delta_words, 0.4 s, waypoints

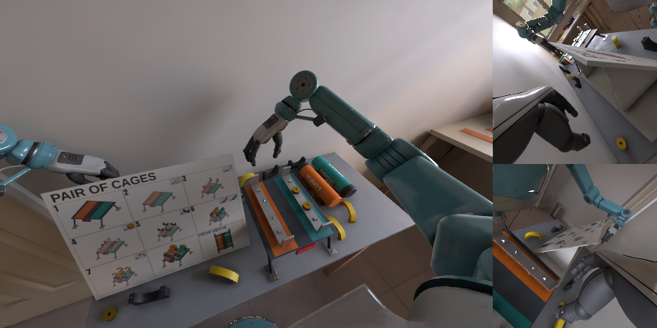R 57 343 392, 0 100 0, -93 0 -36, 64, tips 15 7 124, 24 86 125, 7 86 125. L -411 380 313, -6 98 17, -95 0 -32, 24, tips 15 -20 124, 15 -75 126, 7 -43 74. Base. Head -21 43. Camera 1329, 0 69 73, 100 0 0

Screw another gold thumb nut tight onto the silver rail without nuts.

R right 0 close 1t500500500i500500500m500500500 L left 22 down 140 tipaway 1 ccw 8 tipleft 1t500500500i500501500m500500500 B500500500
